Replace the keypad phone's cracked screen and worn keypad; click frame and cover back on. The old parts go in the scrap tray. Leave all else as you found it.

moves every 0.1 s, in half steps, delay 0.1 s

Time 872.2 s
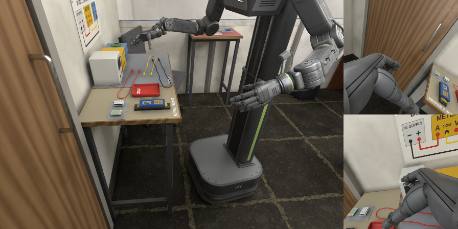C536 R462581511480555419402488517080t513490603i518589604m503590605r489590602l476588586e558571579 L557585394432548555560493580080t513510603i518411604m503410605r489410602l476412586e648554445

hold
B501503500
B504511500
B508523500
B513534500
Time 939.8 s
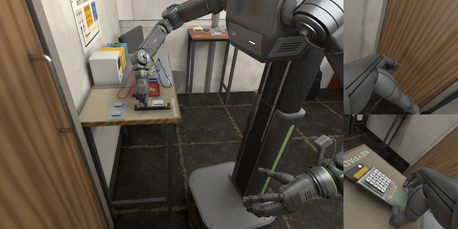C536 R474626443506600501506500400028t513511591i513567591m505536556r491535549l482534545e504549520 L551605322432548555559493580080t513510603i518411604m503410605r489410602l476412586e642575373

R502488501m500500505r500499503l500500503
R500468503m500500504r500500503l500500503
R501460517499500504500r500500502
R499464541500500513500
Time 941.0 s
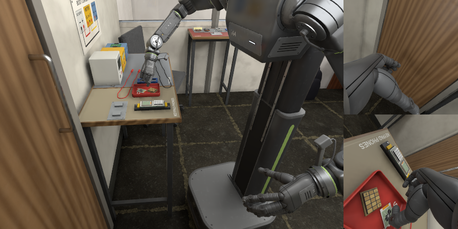C536 R471618481464593497507499400028t513511591i513567591m505536562r492534555l482533550e527533544 L551605322432548555559493580080t513510603i518411604m503410605r489410602l476412586e642575373

R495500621499498538500
R493500620499500538500
R494502613500500537500
R494508591500500531500
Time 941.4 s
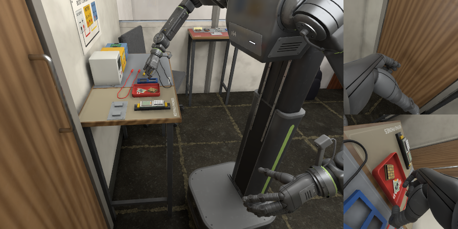C536 R470618502445583495508499400028t513511591i513567591m505536562r492534555l482533550e535526548 L551605322432548555559493580080t513510603i518411604m503410605r489410602l476412586e642575373

R494516566501500524500
R495526535
R497528513
R499520502
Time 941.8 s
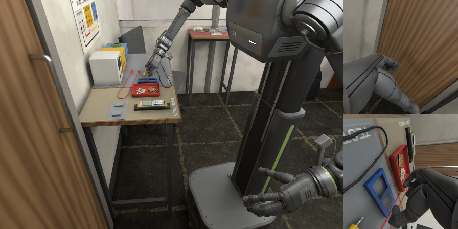C536 R469622511436577495508500400028t513511591i513567591m505536562r492534555l482533550e535528548 L551605322432548555559493580080t513510603i518411604m503410605r489410602l476412586e642575373

hold
hold
hold
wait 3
R500498497
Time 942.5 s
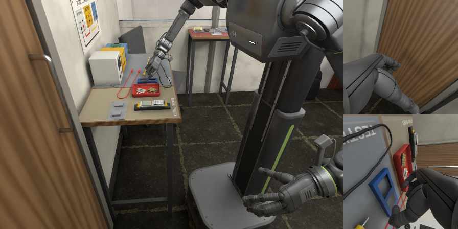C536 R468623511436577495508500400028t513511591i513567591m505536562r492534555l482533550e534529548 L551605322432548555559493580080t513510603i518411604m503410605r489410602l476412586e642575373

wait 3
Rt500500502i499502503
Rt501496507i498507509
Rt502488512i499515512
Rt501482510i500515509
Rt500484506i502511504
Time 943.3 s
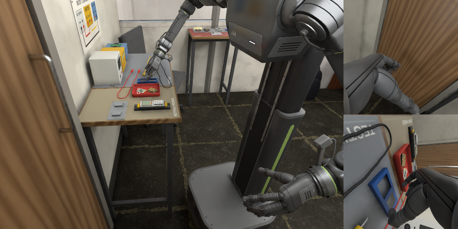C536 R468623511436577495508500400047t514500602i512582603m505536562r492534555l482533550e534529548 L551605322432548555559493580080t513510603i518411604m503410605r489410602l476412586e642575373

Rt499490501i501507500
hold
hold
Rt499499500
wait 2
R500510497497500500500t500503501i500491502
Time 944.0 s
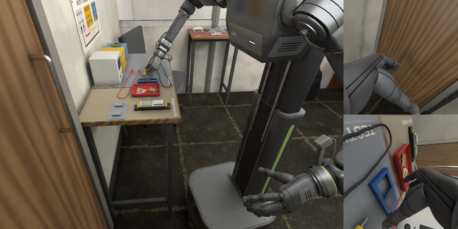C536 R468623511436577495508500400060t513489603i513589604m505536562r492534555l482533550e534529548 L551605322432548555559493580080t513510603i518411604m503410605r489410602l476412586e642575373

R498520496t500507502i500489502
R498526496497500500500t500506501i500491501
R500524497497502500500t500505500
R501518498t500504500
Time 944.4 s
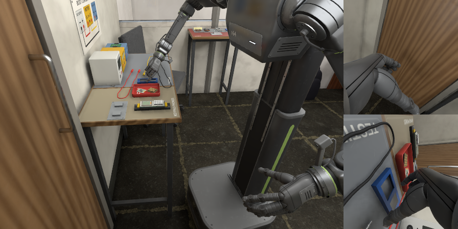C536 R468627510436577494508499400049t513496605i513578605m505536562r492534555l482533550e533532547 L551605322432548555559493580080t513510603i518411604m503410605r489410602l476412586e642575373

R501512498t500504500
hold
hold
hold
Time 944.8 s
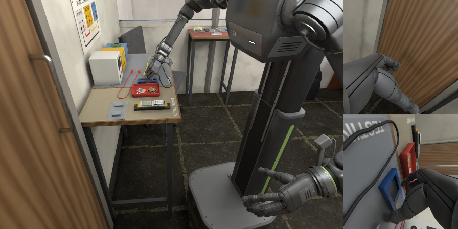C536 R468629510436577494507498400044t513500605i513578605m505536562r492534555l482533550e532533547 L551605322432548555559493580080t513510603i518411604m503410605r489410602l476412586e642575373

Rt500502500i500496500
Rt500504500i500494500
Rt500504500i500494500
Rt500504500i500494500
Rt500503500i500494500
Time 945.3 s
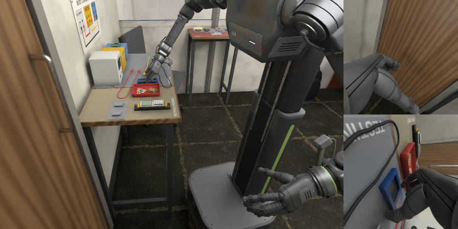C536 R468629510436577494507498400038t513503605i513572605m505536562r492534555l482533550e532533547 L551605322432548555559493580080t513510603i518411604m503410605r489410602l476412586e642575373

Rt500503500i500494500
Rt500503500i500495500
Rt500503500i500495500
Rt500504500
Rt501512500i501489499m500500498r500500498l500500499
Rt501519498i502482497m500500497l500500498
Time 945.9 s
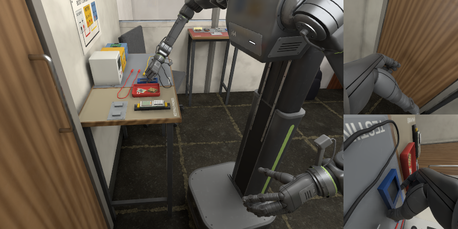C536 R468629510436577494507498400031t513507605i513565605m505536561r492534554l482533549e532533547 L551605322432548555559493580080t513510603i518411604m503410605r489410602l476412586e642575373

Rt501520498i502482496r500500498
Rt501521497i502480496m500500497r500500498l501500498
Rt501521497i502480495m500500497r500500498l501500498
Rr500500498
Rm500500497r500500498l500500498
Re509506502
Rm500500497r500500498l500500498
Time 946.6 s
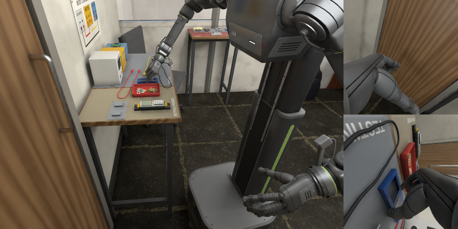C536 R468629510436577494507498400030t513508605i513565605m505536556r492534551l483533546e533534547 L551605322432548555559493580080t513510603i518411604m503410605r489410602l476412586e642575373

R501494498
R500488500m500501499r500501498l500501499
R500472500
R503454497
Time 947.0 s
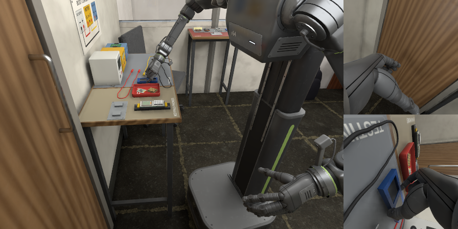C536 R468628510436577494507498400030t513508605i513565605m505537553r492534549l482533544e534533547 L551605322432548555559493580080t513510603i518411604m503410605r489410602l476412586e642575373

R506448474
R510454441m500501499r500501499l500501499
R516468406
R522482383
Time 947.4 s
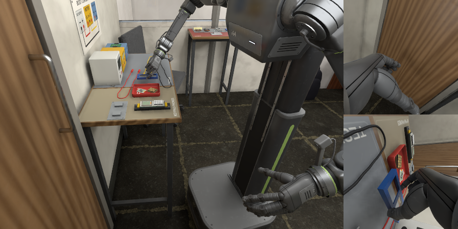C536 R469620504436577494507498400031t513508605i513565605m505538553r492535548l482534543e535527548 L551605322432548555559493580080t513510603i518411604m503410605r489410602l476412586e642575373

R523492376
R523496379
R525498377498496499500
R529498375
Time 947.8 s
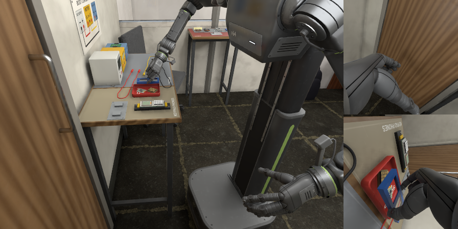C536 R472618486436576494507498400031t513508605i513565605m505538553r492536548l482535543e534531547 L551605322432548555559493580080t513510603i518411604m503410605r489410602l476412586e642575373

R530496374e550634474
R526492373e549644457
R523492373e537638440
R522494377e522624430
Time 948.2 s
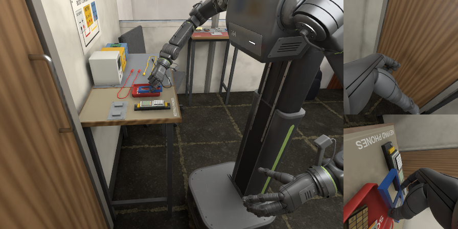C536 R478618460436577493509498400031t513508605i513564605m505538553r492536548l482535543e542559540 L551605322432548555559493580080t513510603i518411604m503410605r489410602l476412586e642575373

R518500398e513598432
R511514434e508566450
R505520465e504536470
Re503514487
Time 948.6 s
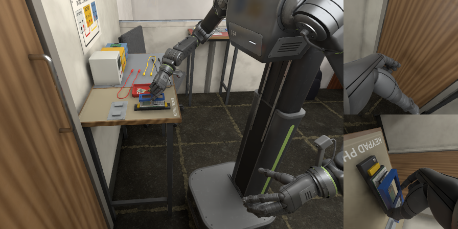C536 R480619444436577493508498400031t513508605i513564605m505538553r492536548l482535543e544572531 L551605322432548555559493580080t513510603i518411604m503410605r489410602l476412586e642575373

hold
hold
hold
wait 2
R500500503
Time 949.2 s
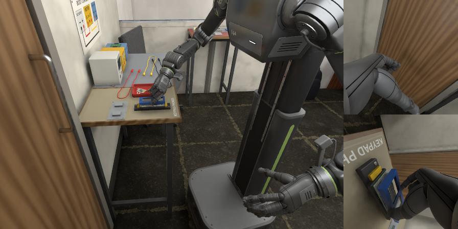C536 R481620443436577493508498400031t513508605i513564605m505538553r492536548l482535543e544573530 L551605322432548555559493580080t513510603i518411604m503410605r489410602l476412586e642575373

hold
hold
hold
R500508497503502503500
R500514494505504504500
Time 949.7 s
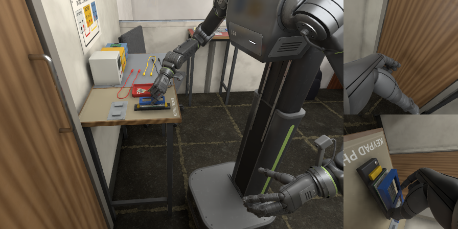C536 R480620443436577493508498400031t513508605i513564605m505538553r492536548l482535543e544573530 L551605322432548555559493580080t513510603i518411604m503410605r489410602l476412586e642575373

R501518493
R501516496
R503510500
R503504503
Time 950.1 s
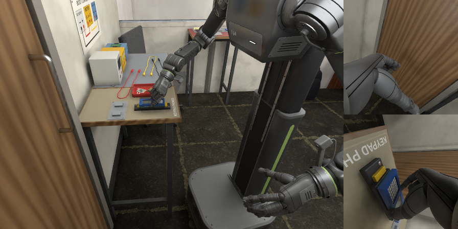C536 R480623442435576495507500400031t512507605i512564605m505538553r492536548l482535543e546575528 L551605322432548555559493580080t513510603i518411604m503410605r489410602l476412586e642575373

R503504505
R503502505
hold
hold
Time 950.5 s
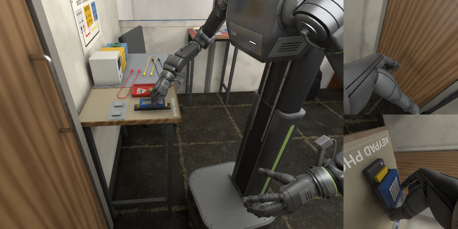C536 R481624443435576495507499400030t511509604i512565605m505538553r492536548l482535543e546575528 L551605322432548555559493580080t513510603i518411604m503410605r489410602l476412586e642575373

R500500503
R498500499
hold
hold
hold
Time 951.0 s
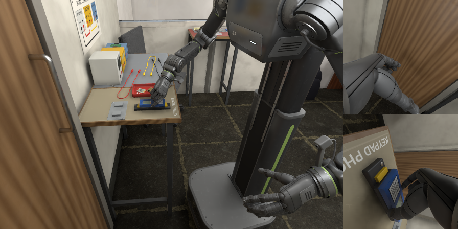C536 R481624443435576495507500400031t512508605i512565605m505538553r492536548l482535543e546575528 L551605322432548555559493580080t513510603i518411604m503410605r489410602l476412586e642575373

hold
Rt501510500i501489499
Rt499500500i500500501
Rt500499500i500501500
Rt500499500i500501500
Rt500498500i500502500
Rt500498500i500502500
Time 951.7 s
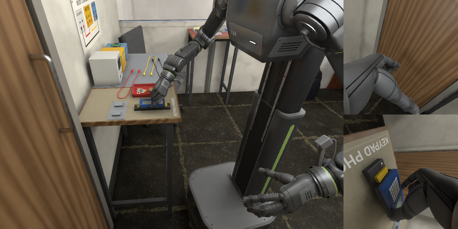C536 R481624443435576495507500400034t512506605i512568605m505538553r492536548l482535543e546575528 L551605322432548555559493580080t513510603i518411604m503410605r489410602l476412586e642575373

Rt501495500i501508500m500499504r500500501l500500502
Rt501497500i501507500m500498506r500499505l500499503
Rt501499500m500498506l500498505
Ri500501500m500500505r500499503
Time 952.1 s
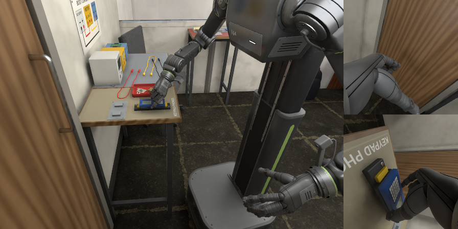C536 R481624443435576495507500400040t512503605i513575605m505536558r492535551l482534546e546575528 L551605322432548555559493580080t513510603i518411604m503410605r489410602l476412586e642575373

Rm500501504r500500502l500500502
R500498500l500500501
R500494500r500500502l501500501
R500488503501498498500m500500501r500499502l501500502
